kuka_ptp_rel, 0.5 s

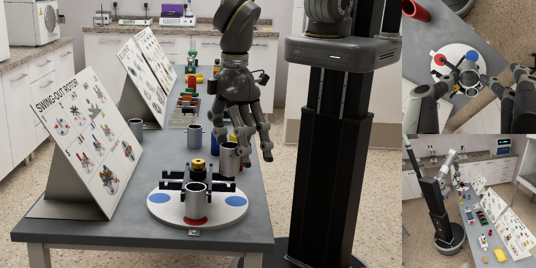R joints 14 45 29 99 -43 50 -59, 625 80 161, 1 0 -100, 25 97 0, 40, tips 0 -32 175, 30 95 176, 0 31 177, -30 95 176. Torso joints 914. Base. Camera 1376 660 519, -70 -63 -34, -67 74 2

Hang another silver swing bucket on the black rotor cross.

PTP_REL {A1 -0.51, A2 1.10, A3 -0.61, A4 -0.53, A5 -0.02, A6 -0.36, A7 0.88}
GRIP(24.9)
